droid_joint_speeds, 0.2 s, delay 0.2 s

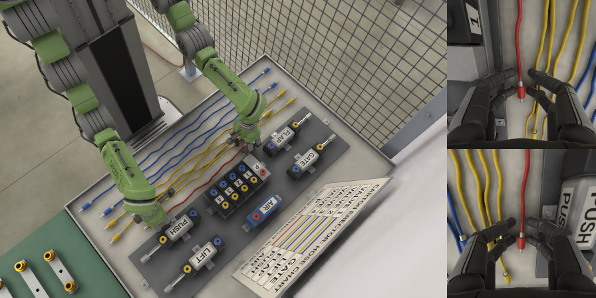R joints 9 25 5 78 54 -138 44, 558 -268 16, 1 2 -100, 100 -1 1, 16, tips 18 -16 147, 18 16 146, -18 16 147, -18 -18 147. L joints -8 6 44 52 45 -124 51, 556 126 16, 4 -4 -100, -100 -1 -4, 18, tips 18 17 147, 18 -17 147, -18 -17 147, -18 16 146. Torso joints 752. Base. Camera 881 -294 1159, -29 28 -91, 67 74 1

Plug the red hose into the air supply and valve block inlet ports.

[0.00, 0.00, 0.00, 0.00, 0.00, 0.00, 0.00, 0.96, 0.000, 0.013, 0.000, 0.000, -0.008, 0.000, 0.000, -0.010, 0.000, 0.000, 0.013, -0.002, 0.00, 0.00, 0.00, 0.00, 0.00, 0.00, 0.00, 0.78, 0.000, 0.000, 0.000, 0.000, 0.000, 0.000, 0.000, 0.000, 0.000, 0.000, 0.000, 0.000, 0.000, 0.000, 0.000, 0.00]
